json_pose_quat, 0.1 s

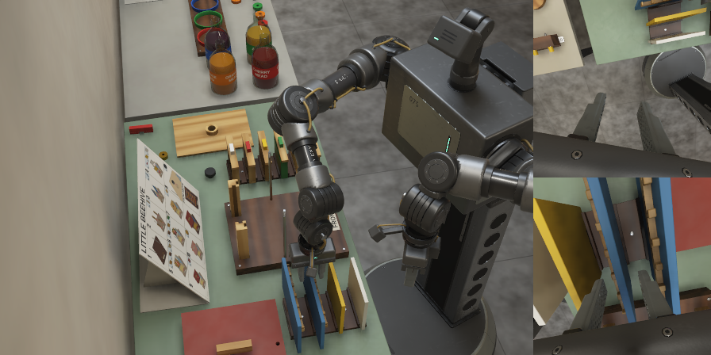R 502 54 909, 0 -1 -100, 94 -33 0, 40. L 420 312 1182, 0 0 -100, -68 -73 0, 40. Base. Camera 1062 911 2382, -31 -61 -73, -87 49 -3
{"right": {"position": [0.502, 0.054, 0.909], "rotation": [0.003, 0.816, 0.578, -0.002], "gripper": 0.040}, "left": {"position": [0.420, 0.312, 1.182], "rotation": [0.000, -0.930, 0.367, -0.001], "gripper": 0.040}, "base": [0.000, 0.000, 0.000]}

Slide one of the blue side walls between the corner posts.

{"right": {"position": [0.502, 0.054, 0.899], "rotation": [0.003, 0.816, 0.578, 0.000]}}
